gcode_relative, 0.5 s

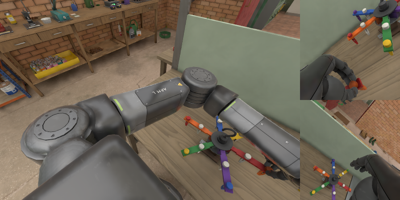R 417 -287 509, 0 0 -100, 100 0 0, 96, tips 15 -12 123, 21 106 124, 4 106 125, -13 107 122, -28 104 102. L 399 -158 129, 0 1 -100, -100 -4 0, 10, tips 15 -34 124, 23 -59 125, 7 -59 125, -10 -43 56, -22 -41 51. Base. Head 45 48. Camera 60 53 588, 45 47 -75, 71 -71 -2

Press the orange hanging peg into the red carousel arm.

T1 G91 G1 X-0.8 Y-0.1 Z0.2
T2 G91 G1 X-0.5 Y-0.5 Z0.0 A0.0 B0.0 C0.0 S0.0
